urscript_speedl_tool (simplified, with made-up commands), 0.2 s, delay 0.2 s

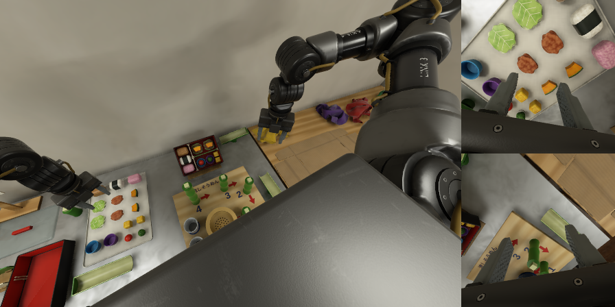R 153 459 391, 0 100 0, 97 0 -24, 72. L -500 577 190, 1 100 -1, 53 0 85, 54. Base. Camera 712, 0 82 57, 100 0 0

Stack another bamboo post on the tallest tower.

right: speedl(in_tool([0.000, 0.000, 0.000, 0.00, 0.00, 0.00]), a=5)
right: rq_move(88)
left: speedl(in_tool([0.191, -0.118, 0.041, 0.01, 0.01, -0.34]), a=5)
left: rq_move(130)
set_base([0.000, 0.000, 0.00])
